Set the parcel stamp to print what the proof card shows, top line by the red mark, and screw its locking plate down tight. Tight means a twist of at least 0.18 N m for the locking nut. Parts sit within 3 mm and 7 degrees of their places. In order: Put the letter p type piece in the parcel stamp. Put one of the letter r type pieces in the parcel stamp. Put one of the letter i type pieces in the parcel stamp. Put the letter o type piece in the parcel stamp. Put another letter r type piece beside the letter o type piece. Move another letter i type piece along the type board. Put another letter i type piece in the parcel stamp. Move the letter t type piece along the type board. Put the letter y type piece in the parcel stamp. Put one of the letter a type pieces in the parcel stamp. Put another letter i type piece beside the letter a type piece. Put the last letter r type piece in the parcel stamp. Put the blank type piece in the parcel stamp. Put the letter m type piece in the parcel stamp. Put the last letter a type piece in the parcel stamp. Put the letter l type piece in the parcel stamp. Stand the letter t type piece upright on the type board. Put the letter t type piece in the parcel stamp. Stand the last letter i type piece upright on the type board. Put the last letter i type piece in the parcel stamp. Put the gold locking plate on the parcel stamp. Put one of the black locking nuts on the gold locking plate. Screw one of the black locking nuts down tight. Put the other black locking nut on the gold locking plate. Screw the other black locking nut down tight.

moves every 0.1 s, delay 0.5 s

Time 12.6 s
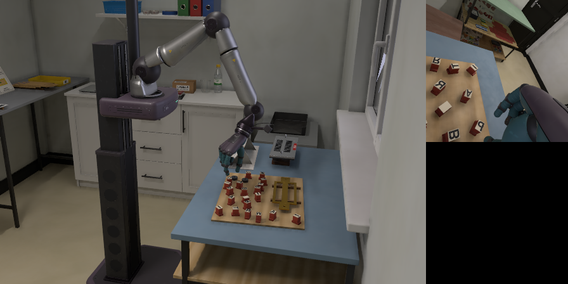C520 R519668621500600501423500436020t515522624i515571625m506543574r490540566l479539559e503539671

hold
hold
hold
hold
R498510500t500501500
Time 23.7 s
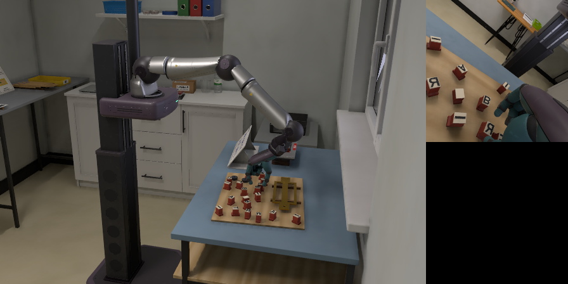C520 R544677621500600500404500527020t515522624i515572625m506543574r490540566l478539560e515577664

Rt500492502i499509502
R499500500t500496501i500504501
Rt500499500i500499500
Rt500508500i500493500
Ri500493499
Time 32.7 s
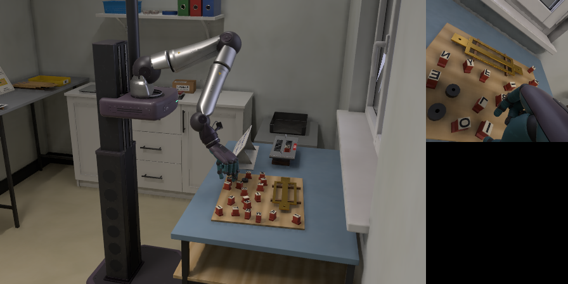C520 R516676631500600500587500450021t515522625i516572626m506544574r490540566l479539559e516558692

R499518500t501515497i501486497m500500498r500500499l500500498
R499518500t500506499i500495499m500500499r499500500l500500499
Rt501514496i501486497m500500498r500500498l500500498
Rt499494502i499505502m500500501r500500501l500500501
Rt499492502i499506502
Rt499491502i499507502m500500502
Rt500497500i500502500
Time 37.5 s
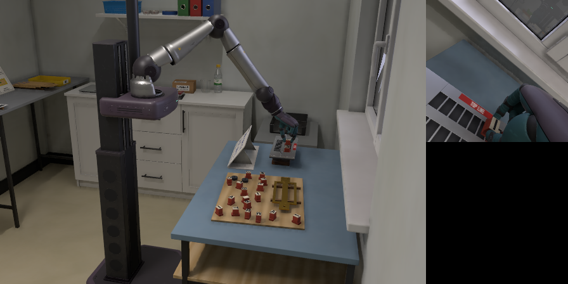C520 R586667711500600499597500478007t515532624i515562625m506545563r490543556l478542551e505546724

hold
Rt500511497i502489497m500500499
Rt500512497i502488497
Ri502488496
hold
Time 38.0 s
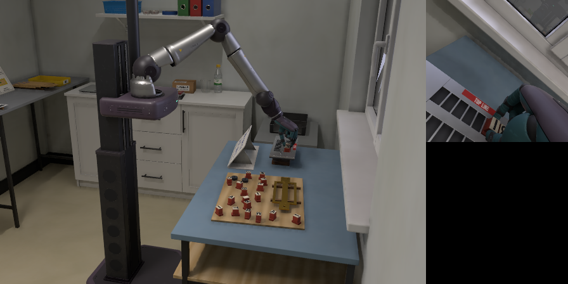C520 R586671711500600499598500478007t515532624i515562625m506545563r490543556l478542551e505549726

Rt500506498i501494498
R498500500t500501500i500501500
R498499500t500498500i500503500
Rt500496500i500504500
R499495499t500491500i500509500m500500502r500499502l500499501
R499489499t500493500m500500504r500498504l501497503
R497477496500501500500m500500507r500499503l500499504
R493462493500503500500m500500506r500499506l501499503
R482455483500508500500m500500506r500499505l501499506
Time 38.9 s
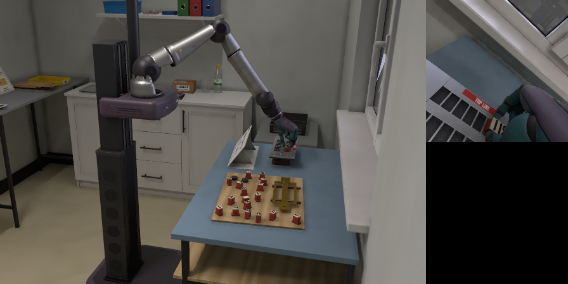C520 R586671711500600499598500478009t515530624i515563625m507545562r490543556l478542551e505549726

R467459468500515500500m500499505r500499505
R454471454500522500500r500500502
R447483447500526500500r500500502
R444492444500528500500
R444496443500528500500
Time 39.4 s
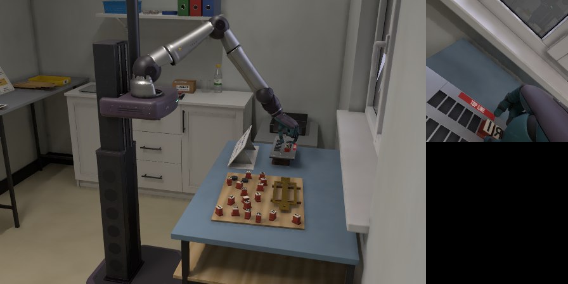C520 R585665710500600499597500477021t515522624i515572625m507544569r490541560l478540554e503544724

R443499442500529500500
R443499442500529500500
R443501442500529500500
R443503443500528501500
R444508443500528501500
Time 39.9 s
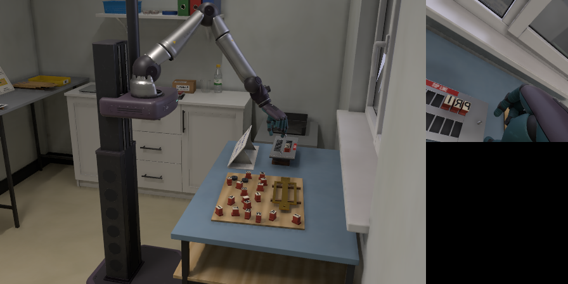C520 R565653690500600500584500445021t515522624i515572625m507543574r490540566l479539559e492532730

R444513443500528501500
R446521446500527500500
R450531450499525500500
R459539459499520500500
R470545470500515500500e533550491
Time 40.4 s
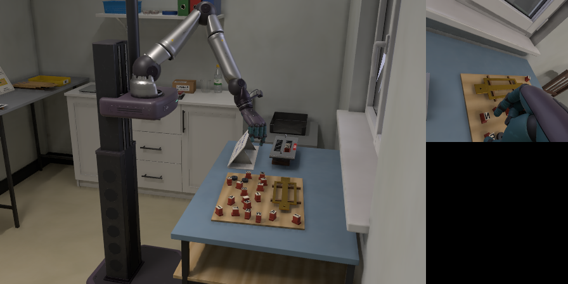C520 R541654666500600500554500416021t515522624i515572625m507543574r490540566l479539559e492532730

R481541482500509500500e526546495
R490532491e517537500
R495520497
hold
hold
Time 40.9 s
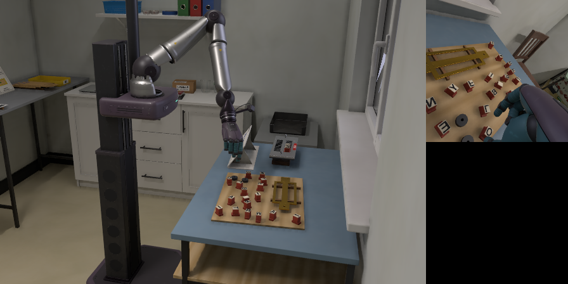C520 R521666645500600500520500402021t515522624i515572625m507543574r490540566l479539559e505546724

hold
hold
R500510499t501504500i500497500
R500518498t502517496i502484496m500500498r500500498l500501498
R499518498t500506499i500494499m499500500r500500499l500501500
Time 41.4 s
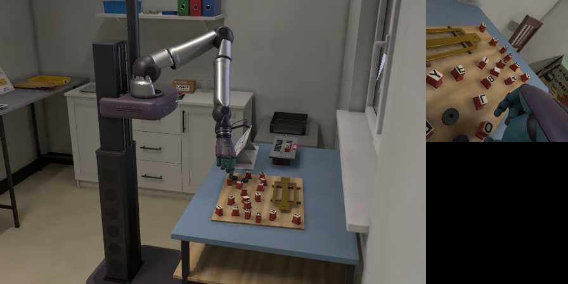C520 R518676642500600500515500401021t515522624i515572625m507543574r490540566l479539559e509556724

R499510499t501517495i502483495m500500498r500500498l500501498
Rt499498501i499503501m500500501r500500501l500500501
Rt500502500i500498500m500500499r500500499l500500499
Rt501503500i500497500m500500497r500500497l501500498
Rt501501500i500498500r500500497
Rt500501500m500500497r500500497l501501498
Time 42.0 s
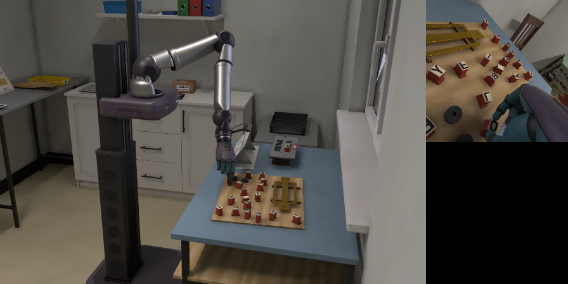C520 R518681641500600500515500401008t516531623i516564624m506543573r490540565l479539559e511562724

Rt500502500i500497500m500500497r500501498l500500498
Rt500507498i500493498r500501498
R499498499t501511497i501489497m500500497r500501497l500500498
R499490499m500500497l500501498
R500478501500499500500t501512497i502489497r500501497l500501498
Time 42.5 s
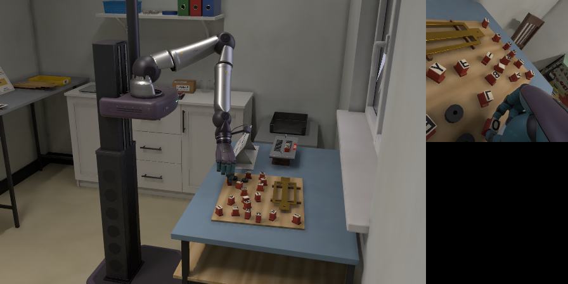C520 R518682642500600500515500401007t516531623i516563624m506543569r490540562l479540556e511562724

R507460508500496500500m500501498l500501498
R515448518500491500500m500501498l500501498
R529448532500485500500i502488496r499501498
R540457545500479500500
R550471555500475500500
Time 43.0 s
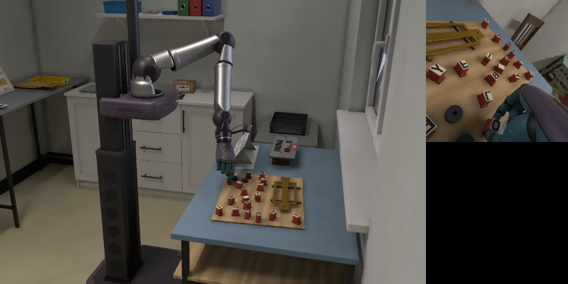C520 R518679642500600500515500401006t515532623i516562625m506543565r490542558l478541553e510559724

R555482559500473500500
R556491561500472500500
R556495561501471500500
R556498562501471500500
R557498562501471499500
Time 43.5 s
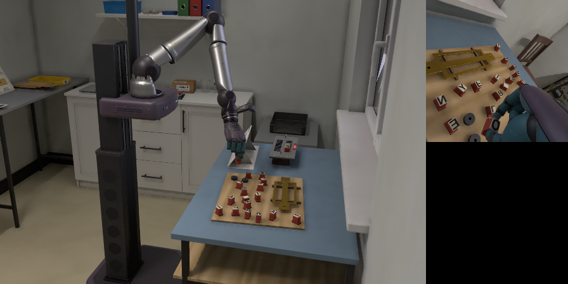C520 R531660656500600500537500407006t515532623i516562625m507544563r490543556l478542551e497539730

R557499562500471499500
R556499562500472499500
R556499561500472499500
R554500559501472499500
R548503552501475500500e521509471
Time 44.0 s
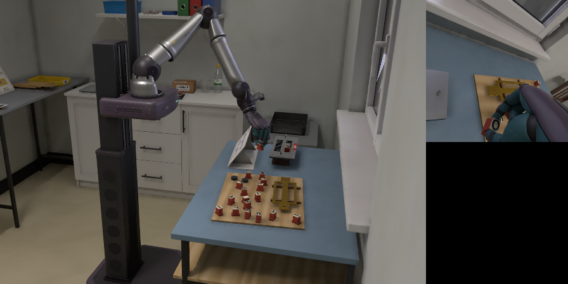C520 R553658680499600500569500428006t515532624i516562625m507544563r490543556l478542551e493536733

R540508543501480500500e522513474
R526512528501487499500e518515484
R513513515501493499500e512515495
R503510505
hold
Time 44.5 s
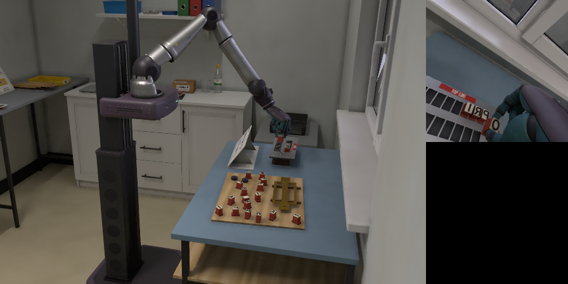C520 R578658706500600499593500462006t515532624i516562625m507544563r490543556l478542551e496537729

hold
hold
R499506498500501500500
R499513498
R499516499500501500500
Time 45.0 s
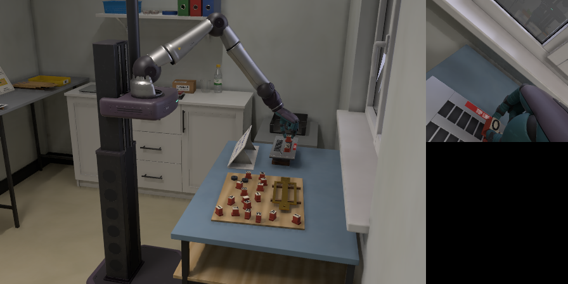C520 R587663716500600500597500477006t515532624i516562625m507544563r490543556l478542551e503543723

R499514499
R498511499
R498508499
R499508500
R499507499
R499505499
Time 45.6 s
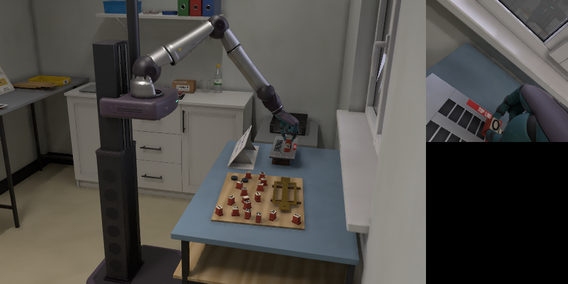C520 R587667716500600500597500476006t515532624i516562625m507544563r490543556l478542551e504547725

hold
hold
Rt501509498i501491498
R499500499t500503499i500497499
Rt500499500i500501500
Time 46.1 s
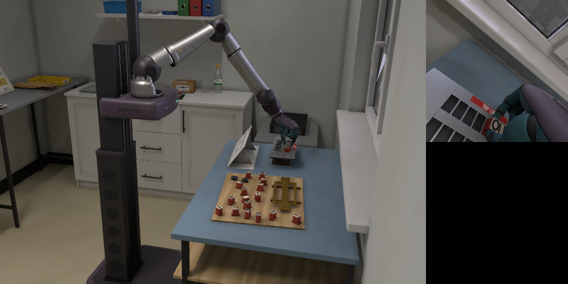C520 R587671716500600500597500476006t515532624i516562624m507544563r490543556l478542551e505550727

R499498499t500497500i500503500
R498493499t500495500i500505500
R497486497500501500500t500492500i500508500m500499505r500500503l501498502
R493477487500506500500i499506501m500500506r500499504l501497503
R488471474500513500500m500501507r500498507l500499504
R480477455500523500500m500500506r500499504l500499503
R473486441500530500500m500500502r500500504
R468495431500535500500m500500502r500500502l501500502
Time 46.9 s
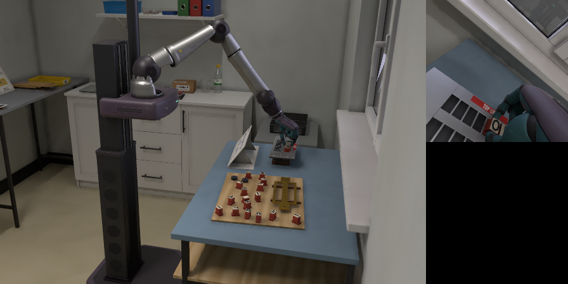C520 R587670716500600500597500476013t515528624i516566625m507544563r490543556l478542551e504548727

R467498427500537500500t500500501m500500502r500500502l501500502e500499498
R466499425500538500500r500500502e504500491
R466499425500538500500l500500502e508501485
R466499426499538500500m500500501e510502481
R466499426499538500500r500499501l500500502
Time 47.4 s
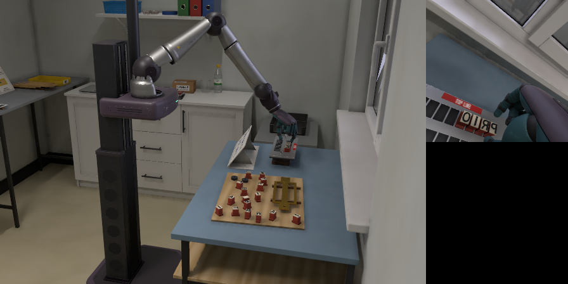C520 R580662700500600500587500450021t515522624i515571626m507544571r490541563l478539556e500542727

R466499426499538500500
R466499425500538500500
R466499426500538500500
R466500426500538501500
R467499426500538501500
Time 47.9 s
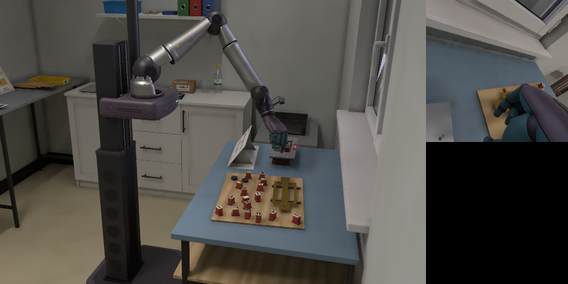C520 R568662672500600501552500414020t515522625i515571626m507544574r490541565l478539558e502541723

R466500426500538501500
R466501426500538500500e511517446
R466504426500537500500e510521442
R467510428500537500500e509529439
R469518431500535500500
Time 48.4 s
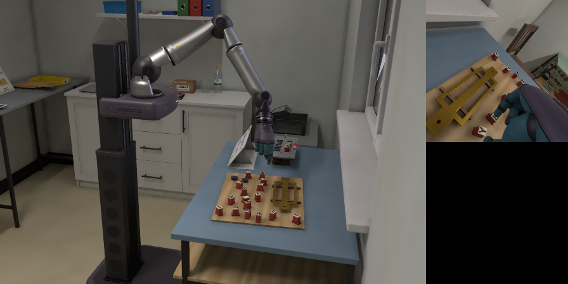C520 R552662637500600500492500400020t515522625i515571626m507544574r490540566l478539560e509545705

R475528445500528500500
R481534460500520500500
R488531478500511500500
R493523489499506500500
R497512496
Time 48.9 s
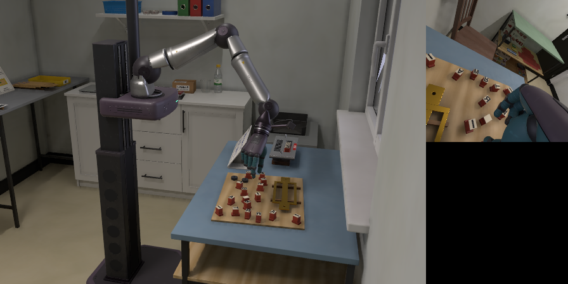C520 R540663609500600500445500417020t515522625i515571626m507544574r490540566l478539560e513552686

R499505499
hold
hold
hold
hold
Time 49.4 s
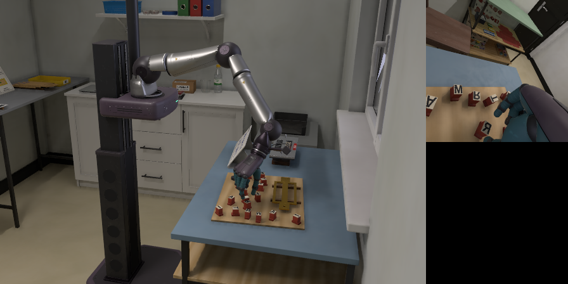C520 R532676592500600500423500436020t515522625i515571626m507544574r490540566l478539560e515568669

hold
R499499501
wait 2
R499510501t500505499i500496499
R498518500t501511498i501489498m500500498r500500498l501500498
R498518500t500505499i500495499m499500500r500500499l501500500
Rt500510498i501490498m500500498r500500498l501500498
Rt499496501i499505501m500500501r500500501l500500501
Rm500500501
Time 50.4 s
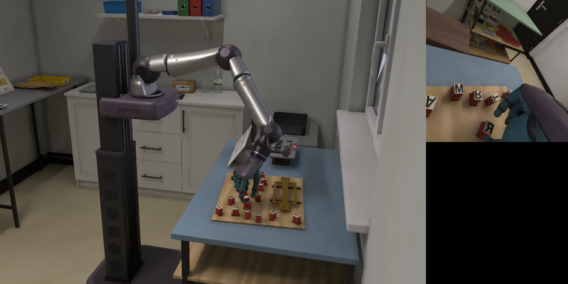C520 R532677592500600500423500437020t515522625i515571626m507544574r490540566l478539560e515569669

Rt500494501i499506501
hold
Rt500505500i500496500
hold
Ri500495500
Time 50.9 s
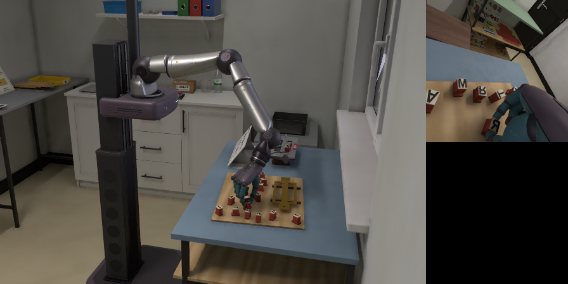C520 R532682592500600500423500437010t515529624i515565625m507544573r490540565l479539559e515572668

Rt500501500i500499500
Rt501505499i501495499m500500499r500500499l500500499
Rt501510497i502489497m500500497r500500497l501500498
Rt501514496i502486496l501500497
Rm500500497r500500497
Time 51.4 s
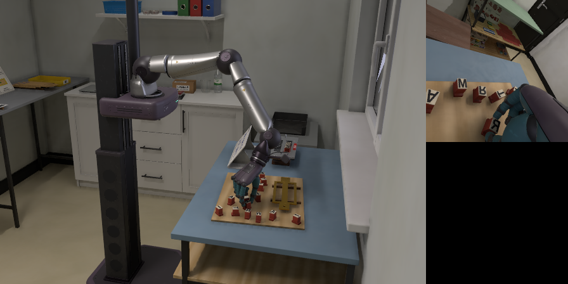C520 R532682592500600500423500437009t515530624i515564625m506544574r490540566l479539559e515572668

R499495500t501513496m500500497r500500497l501501497
R499485500m500500497
R501470506500497500500m500500497r500500497l500501498
R506453515500492500500i502487496m500500497r500501497l500500498
R512447531500485500500
R520451548500477500500m500500497r500501497l500501498
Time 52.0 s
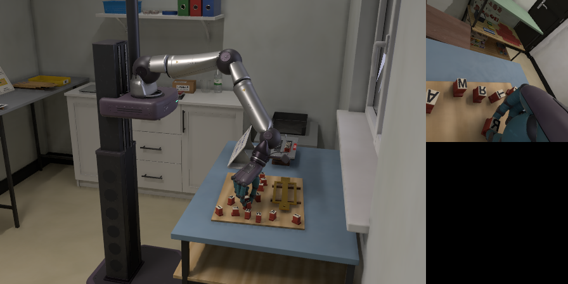C520 R532682592500600500423500437006t515532624i516562625m506544571r490540563l479539557e515572668

R525464563500470500500
R529476571500466500500e488461556
R531486574500464500500m500501498r500501499l500501499e487470554
R531492575501463500500
R531497576501462500500
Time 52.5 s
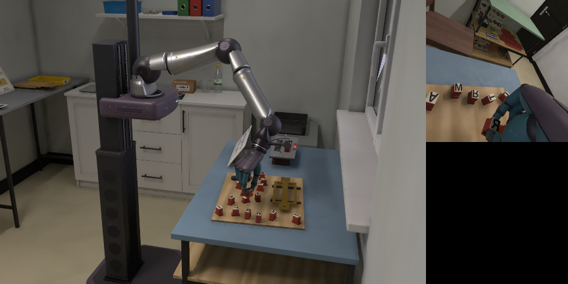C520 R534669596500600500428500431006t515533624i516562625m506544566r490541559l479540553e514560675

R531499576500462500500r499501499
R532499576500462500500
R532499575500463500500
R531499575500463500500
R531500575500463500500
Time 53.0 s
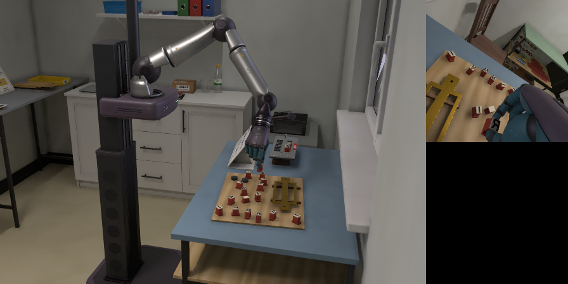C520 R548658628500600500474500403006t515533624i516562625m507545563r490542557l478542551e508542703

R531500575501463500500
R531499575501462500500
R531499575501462499500
R531499575500462499500e495499509
R531499575501463499500e499500503
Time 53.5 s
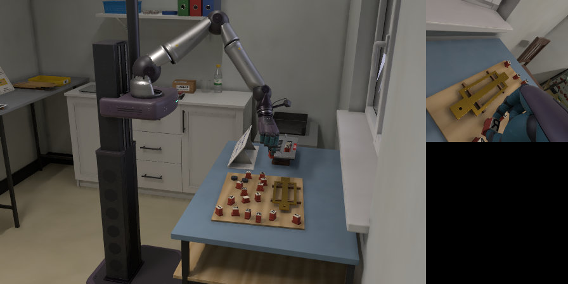C520 R562658661500600499530500404006t515533624i516562625m507545563r489543556l478542551e502540721

R532499574501463500500e503502496
R529502568501466500500e507505493
R525506559500470499500e511510491
R518510543500478499500e511512493
R510513526501487499500e510514498
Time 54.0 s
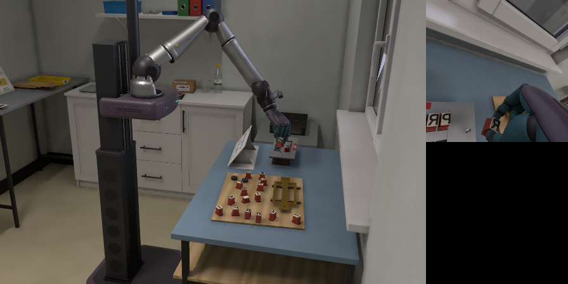C520 R576658693500600499576500435006t515533624i516562625m507545563r489543556l478542551e499539727

R504512511501494500500
hold
hold
hold
hold
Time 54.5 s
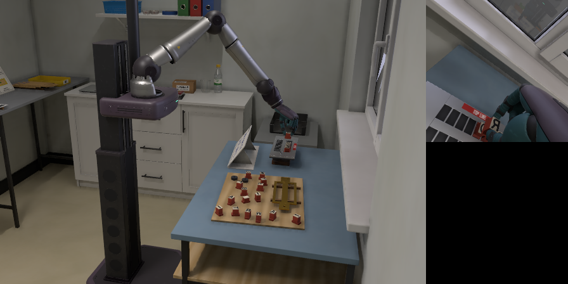C520 R587660718500600499596500472006t515533624i516562625m507545563r489543556l478542551e501541725

hold
hold
R498499498
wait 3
R499506499500501499500
R499512499500502499500
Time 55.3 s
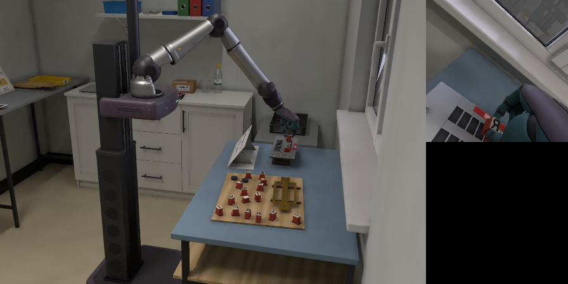C520 R588663721500600500597500477006t515533624i516562625m507545563r489543556l478542551e503544724

R499515499500502499500
R499513499
R499511499
R499509499t503513496
R499508499
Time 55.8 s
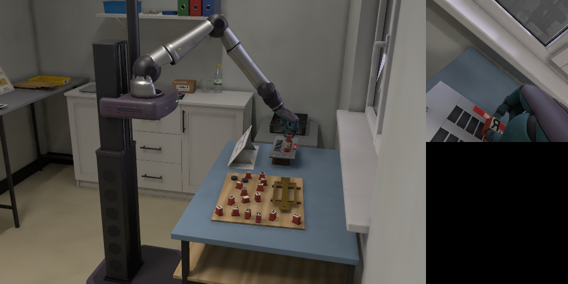C520 R588665721500600500597500476006t515533624i516562625m507545563r489543556l478542551e503545726

R499507499
R499505499
hold
hold
Rt501510497i501491497
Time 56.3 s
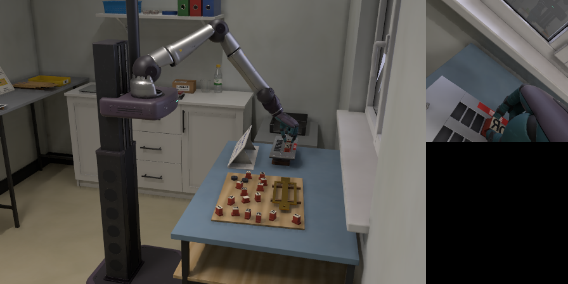C520 R588670721500600500597500475006t516532624i516562625m507545563r489543556l478542551e504550729

R499500499t500503499i500497499
R499499499t500499500i500501500
R499497499t500497500i500504500
R499492499t500496500i500505500
R498486497500501500500t500492500i500509500m500499505r500500503l501498502
R494477488500504500500i500506500m500499506r500499504l500499503
R488472474500507500500m500500506r500498507l501498506
R481476455500512500500m500500506r500499504
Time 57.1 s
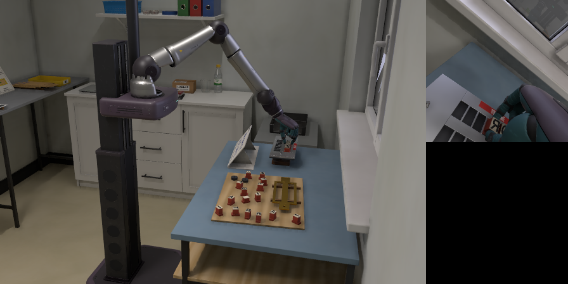C520 R588671721501600500597499475009t516530624i516563625m507545563r489543556l478542551e504551730

R474486439500517501500t499500500m500500505r500501504l500500503
R470495429500520501500m500499504r500500502l500500502
R469498425500521500500r500500502
R469499424500521500500
R469499424500521500500r500499501l501500501
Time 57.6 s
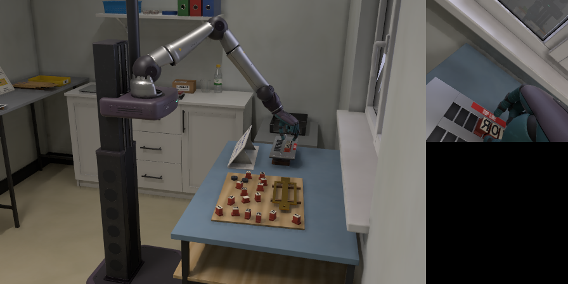C520 R586664716501600500595499470020t516522624i516571625m507544569r490541561l478540556e501543727

R469499424500521500500r500499501
R469499424500521500500
R469499424500521500500r500500501
R468499424500521500500
R468500424500521500500
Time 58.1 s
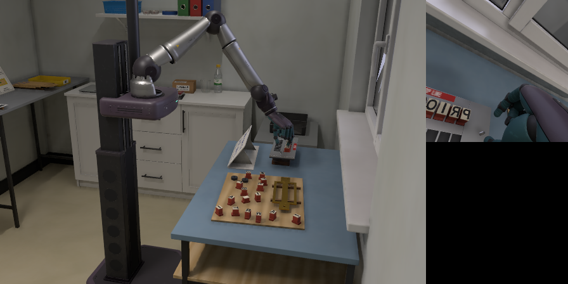C520 R574662686500600500583500444020t515522624i516571625m507543574r490541565l478539559e501540723

R468500425500521500500
R469501425499521500500
R469504425499520500500
R470510426500520500500e509512451
R471518430500519500500e510518449
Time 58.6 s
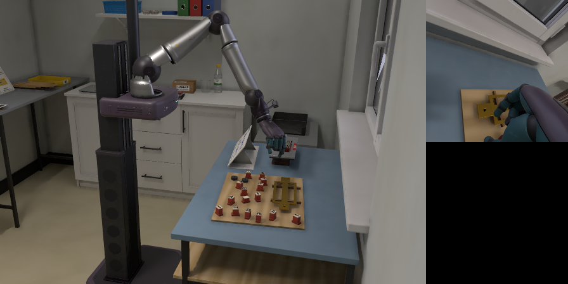C520 R561661653500600500561500421020t515522624i516571625m507543574r490540566l479539559e505540711

R476527444500516500500e512527459
R482533459500511500500
R489531477500507500500
R494523489
R497513496
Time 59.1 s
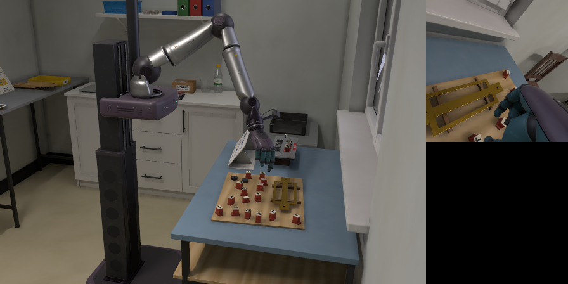C520 R549664622500600500535500406020t515522624i516571625m507543574r490540566l479539559e509543691

hold
hold
hold
hold
hold
